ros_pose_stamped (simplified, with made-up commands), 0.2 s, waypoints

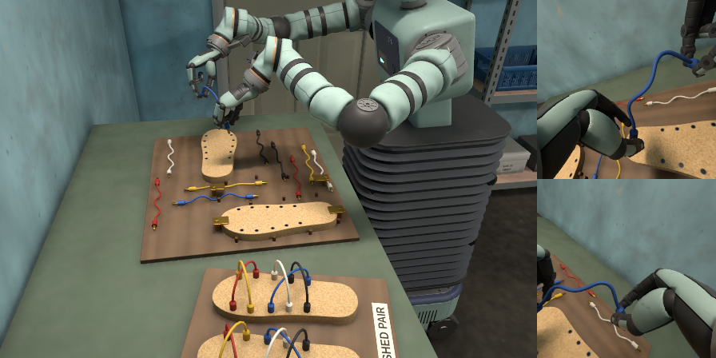R 634 90 180, 5 42 -91, 94 29 19, 1, tips 13 29 104, 14 47 105, 5 38 52. L 578 181 139, 19 -24 -95, -85 -53 -3, 12, tips 12 -23 105, 13 -58 105, 5 -36 62. Base. Camera 593 1162 632, -10 -82 -56, -99 12 0
right_pose: {position: {x: 0.6343, y: 0.0899, z: 0.1801}, orientation: {x: -0.566, y: -0.796, z: -0.189, w: 0.102}}
right_gripper: {position: 0.0014}
right_thumb: {thumb_x: 0.0133, thumb_y: 0.0287, thumb_z: 0.1038}
right_index: {index_x: 0.0142, index_y: 0.0474, index_z: 0.1053}
right_middle: {middle_x: 0.0055, middle_y: 0.0379, middle_z: 0.0522}
left_pose: {position: {x: 0.5776, y: 0.1807, z: 0.1386}, orientation: {x: 0.863, y: -0.481, z: 0.142, w: 0.059}}
left_gripper: {position: 0.0118}
left_thumb: {thumb_x: 0.0125, thumb_y: -0.0226, thumb_z: 0.1046}
left_index: {index_x: 0.0128, index_y: -0.0578, index_z: 0.1050}
left_middle: {middle_x: 0.0049, middle_y: -0.0362, middle_z: 0.0624}
base: {forward: 0.0000, left: 0.0000, turn_left: 0.000}

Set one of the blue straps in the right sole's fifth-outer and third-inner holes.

right_pose: {position: {x: 0.6341, y: 0.0900, z: 0.1803}, orientation: {x: -0.566, y: -0.796, z: -0.190, w: 0.102}}
right_gripper: {position: 0.0000}
right_thumb: {thumb_x: 0.0148, thumb_y: 0.0375, thumb_z: 0.1012}
right_index: {index_x: 0.0149, index_y: 0.0386, index_z: 0.1020}
right_middle: {middle_x: 0.0055, middle_y: 0.0380, middle_z: 0.0522}
left_pose: {position: {x: 0.5776, y: 0.1807, z: 0.1369}, orientation: {x: 0.863, y: -0.481, z: 0.143, w: 0.060}}
left_gripper: {position: 0.0054}
left_thumb: {thumb_x: 0.0125, thumb_y: -0.0276, thumb_z: 0.1046}
left_index: {index_x: 0.0128, index_y: -0.0538, index_z: 0.1050}
left_middle: {middle_x: 0.0048, middle_y: -0.0363, middle_z: 0.0619}
base: {forward: 0.0000, left: 0.0001, turn_left: 0.000}
